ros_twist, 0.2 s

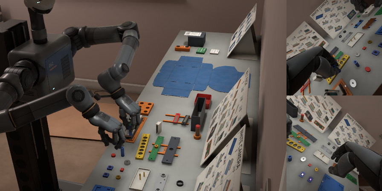R 515 -339 1011, 1 0 -100, 100 5 1, 24, tips 17 27 123, 25 67 125, 6 67 124, -13 40 67. L 502 -124 942, 1 0 -100, -97 23 -1, 4, tips 16 -36 124, 24 -58 125, 6 -55 124, -13 -41 59. Base. Camera 983 -1344 1789, -29 83 -47, 95 31 -3

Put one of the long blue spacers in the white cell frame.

right_twist: {linear: {x: 0.000, y: 0.000, z: 0.000}, angular: {x: 0.00, y: 0.00, z: 0.00}}
right_gripper: {position: 0.025}
right_thumb: {thumb_x: 0.000, thumb_y: 0.000, thumb_z: 0.000}
right_index: {index_x: 0.000, index_y: 0.000, index_z: 0.000}
right_middle: {middle_x: 0.000, middle_y: 0.000, middle_z: 0.000}
right_ring: {ring_x: 0.000, ring_y: 0.000, ring_z: 0.000}
left_twist: {linear: {x: -0.007, y: 0.041, z: 0.168}, angular: {x: -0.01, y: -0.01, z: 0.08}}
left_gripper: {position: 0.000}
left_thumb: {thumb_x: 0.000, thumb_y: -0.005, thumb_z: -0.004}
left_index: {index_x: 0.000, index_y: 0.000, index_z: 0.000}
left_middle: {middle_x: 0.000, middle_y: 0.000, middle_z: 0.000}
left_ring: {ring_x: 0.000, ring_y: -0.003, ring_z: -0.007}
cmd_vel: {linear: {x: 0.000, y: 0.000}, angular: {z: 0.00}}
